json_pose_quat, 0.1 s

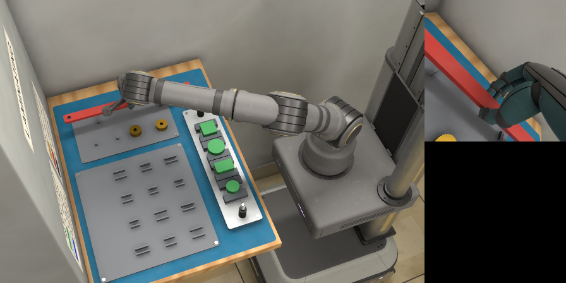R 531 -219 882, 0 -7 -100, 2 -100 6, 17, tips 13 23 104, 20 53 105, 6 53 105. Base. Camera 614 655 1980, -18 -52 -83, -94 33 0
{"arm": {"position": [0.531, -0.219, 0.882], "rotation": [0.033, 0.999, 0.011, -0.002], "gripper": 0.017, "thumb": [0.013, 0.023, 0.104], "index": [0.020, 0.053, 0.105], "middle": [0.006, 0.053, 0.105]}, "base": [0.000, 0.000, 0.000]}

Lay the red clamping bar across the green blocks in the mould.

{"arm": {"position": [0.518, -0.201, 0.913], "rotation": [0.033, 0.997, 0.068, 0.000], "gripper": 0.002, "thumb": [0.014, 0.039, 0.099], "index": [0.019, 0.045, 0.102], "middle": [0.005, 0.045, 0.101]}}
